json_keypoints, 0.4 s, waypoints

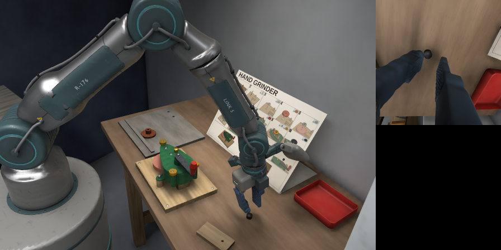R 445 -415 59, 16 -7 -98, 90 -40 18, 27. Base. Camera -213 -674 759, 66 52 -54, 62 -78 1
{"arm": {"points": [424.9, -406.0, 176.9, 423.4, -405.3, 54.7, 465.6, -424.0, 63.1]}, "base": [0.0, 0.0, 0.000]}

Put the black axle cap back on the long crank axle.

{"arm": {"points": [420.1, -403.3, 130.5, 418.5, -402.5, 8.3, 460.5, -421.6, 16.6]}, "base": [0.1, -0.2, 0.000]}
